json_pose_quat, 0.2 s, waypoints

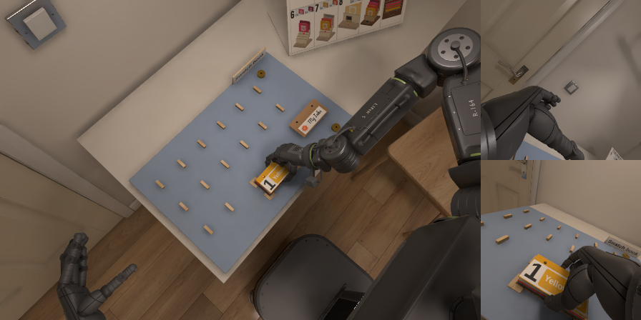R 425 -97 40, -2 34 -94, 100 1 -1, 32, tips 13 8 105, 13 70 105, 5 37 57, -8 34 51, -18 33 46. L 505 290 340, 25 -97 1, -97 -25 1, 81, tips 13 10 103, 18 -89 104, 3 -89 105, -11 -90 102, -24 -88 86. Camera 342 179 868, 20 -26 -94, -74 -67 3
{"right": {"position": [0.425, -0.097, 0.040], "rotation": [0.128, -0.693, -0.700, -0.117], "gripper": 0.032, "thumb": [0.013, 0.008, 0.105], "index": [0.013, 0.070, 0.105], "middle": [0.005, 0.037, 0.057], "ring": [-0.008, 0.034, 0.051], "little": [-0.018, 0.033, 0.046]}, "left": {"position": [0.505, 0.290, 0.340], "rotation": [0.435, 0.559, -0.428, 0.561], "gripper": 0.081, "thumb": [0.013, 0.010, 0.103], "index": [0.018, -0.089, 0.104], "middle": [0.003, -0.089, 0.105], "ring": [-0.011, -0.090, 0.102], "little": [-0.024, -0.088, 0.086]}}

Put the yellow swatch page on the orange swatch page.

{"right": {"rotation": [0.128, -0.693, -0.700, -0.119], "gripper": 0.018, "thumb": [0.013, 0.013, 0.105], "index": [0.013, 0.065, 0.105], "middle": [0.005, 0.037, 0.058], "ring": [-0.008, 0.034, 0.052], "little": [-0.017, 0.034, 0.047]}, "left": {"position": [0.506, 0.290, 0.340]}}
